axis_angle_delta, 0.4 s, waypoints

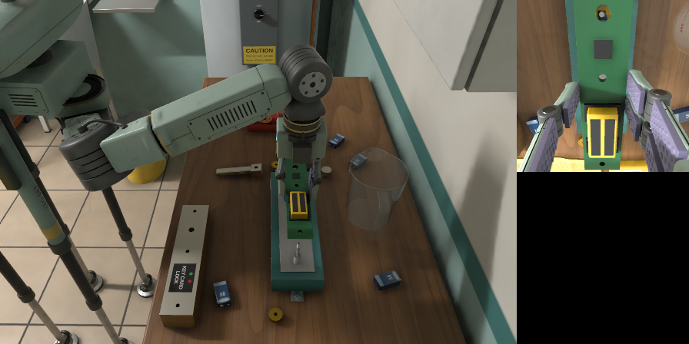R 742 -191 153, 0 0 -100, 100 8 0, 45. Base. Camera 730 -742 702, -9 73 -68, 99 10 -2

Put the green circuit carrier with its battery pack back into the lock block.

position: 0.0 0.0 -1.0; gripper: 3.6
